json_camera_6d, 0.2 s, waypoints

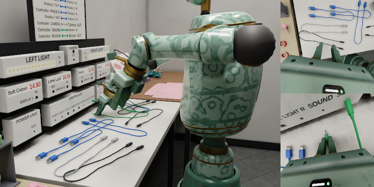R -218 101 1429, -49 79 37, 37 -19 91, 10. L -70 35 869, -40 78 48, 59 -19 78, 28. Base. Camera 425, 0 -98 -22
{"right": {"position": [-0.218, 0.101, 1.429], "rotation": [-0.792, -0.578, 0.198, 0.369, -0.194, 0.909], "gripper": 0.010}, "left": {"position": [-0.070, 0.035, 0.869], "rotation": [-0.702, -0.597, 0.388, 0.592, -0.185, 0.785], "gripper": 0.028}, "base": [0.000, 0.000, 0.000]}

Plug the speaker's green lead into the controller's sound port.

{"right": {"position": [-0.218, 0.101, 1.429], "rotation": [-0.796, -0.577, 0.185, 0.357, -0.199, 0.913], "gripper": 0.000}, "left": {"position": [-0.069, 0.034, 0.869], "rotation": [-0.702, -0.597, 0.388, 0.592, -0.185, 0.785], "gripper": 0.028}, "base": [0.000, 0.000, 0.000]}
